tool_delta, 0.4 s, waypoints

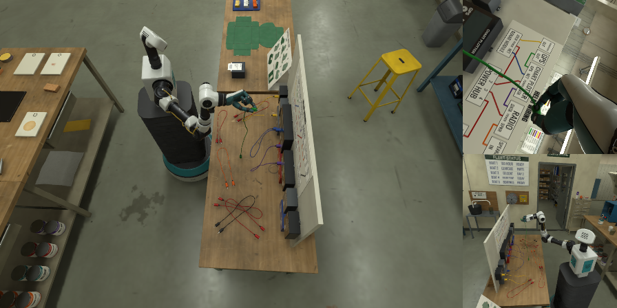R 55 950 745, 81 26 -53, 55 0 84, 2, tips 15 36 124, 16 60 125, 7 45 62, -10 43 56, -22 42 51. Base. Camera 1562, -4 88 47, 100 5 0

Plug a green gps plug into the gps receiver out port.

R512499504500500500498t504533484i507466482m500500500r500500500l500500500 B500500500
